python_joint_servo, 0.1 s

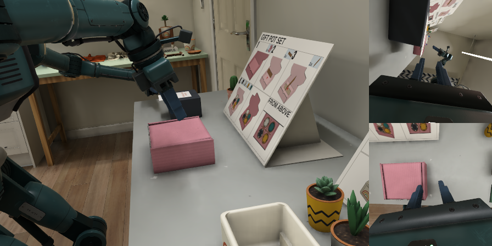R joints 108 48 -103 113 -95 73 55, 484 -170 161, 34 8 -94, 20 -98 -2, 40. L joints 30 65 -42 67 -15 84 -17, 461 344 104, 20 -98 1, -1 0 100, 30. Torso joints 335. Base. Camera 432 -792 363, 10 93 -35, 98 -14 -10
right.servo_j([1.886, 0.838, -1.801, 1.978, -1.660, 1.269, 0.965])
right.gripper.move(0.040)
left.servo_j([0.529, 1.130, -0.736, 1.176, -0.261, 1.462, -0.296])
left.gripper.move(0.030)
torso.move(0.335)
base.move(0.000, 0.000, 0.000)

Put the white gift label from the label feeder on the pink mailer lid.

left.servo_j([0.517, 1.082, -0.749, 1.153, -0.285, 1.445, -0.329])
